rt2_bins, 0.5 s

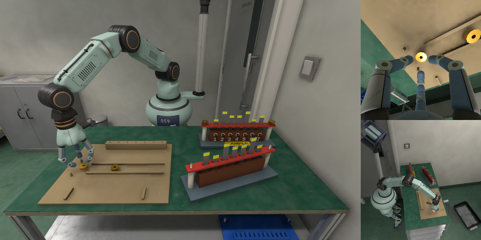R 542 -313 60, 0 1 -100, 85 53 0, 37, tips 0 -27 147, 23 14 147, -23 13 147. Base. Camera 1039 66 493, -88 1 -47, 1 100 0

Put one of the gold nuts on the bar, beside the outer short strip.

0 128 126 126 128 126 128 188 128 128 128 128 128 128 128 128 128 128 128 128
